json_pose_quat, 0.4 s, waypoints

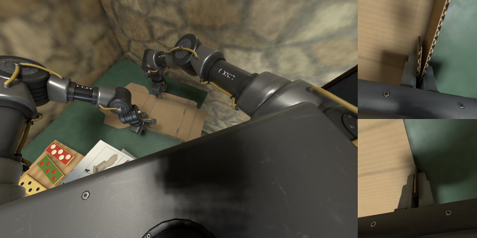R 602 -64 16, -10 3 -100, 78 -62 -9, 6. L 413 85 16, 5 -7 -100, -79 61 -9, 6. Base. Head -19 65. Camera 108 -20 676, 41 -14 -90, -33 -95 0
{"right": {"position": [0.602, -0.064, 0.016], "rotation": [0.033, -0.898, -0.436, 0.037], "gripper": 0.006}, "left": {"position": [0.413, 0.085, 0.016], "rotation": [0.007, -0.440, 0.897, -0.045], "gripper": 0.006}, "base": [0.000, 0.000, 0.000], "head": [-0.333, 1.127]}

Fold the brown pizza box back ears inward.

{"right": {"position": [0.595, -0.056, 0.015], "rotation": [0.044, -0.896, -0.440, 0.032], "gripper": 0.029}, "left": {"position": [0.421, 0.078, 0.015], "rotation": [0.014, -0.441, 0.896, -0.050], "gripper": 0.032}}
